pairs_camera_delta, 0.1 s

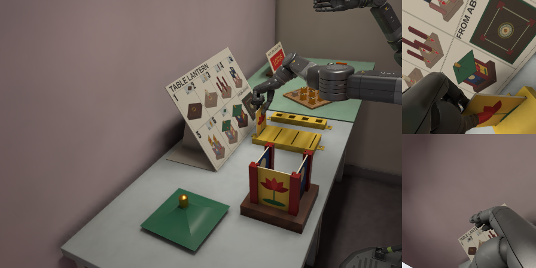R 494 -507 1277, -62 41 -67, -78 -27 56, 96, tips 15 -12 123, 21 106 124, 4 106 125, -13 107 122, -28 104 102. L 240 -92 1351, -15 99 9, 86 17 -47, 0, tips 15 -39 125, 17 -55 126, 6 -44 74, -10 -40 66, -21 -40 59. Base. Camera 725, -9 -87 -49

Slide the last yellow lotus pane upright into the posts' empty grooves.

R: position x=+0 y=+0 z=+0 rotation rx=+0.1 ry=+0.0 rz=+0.0 | L: position x=+0 y=+0 z=+0 thumb thumb_x=+1 thumb_y=-6 thumb_z=-2 index index_x=+1 index_y=+6 index_z=-2 middle middle_x=+0 middle_y=+0 middle_z=-1 ring ring_x=+0 ring_y=+0 ring_z=+0 little little_x=+0 little_y=+0 little_z=-1 | base forward=+0 left=+0 turn_left=+0.0
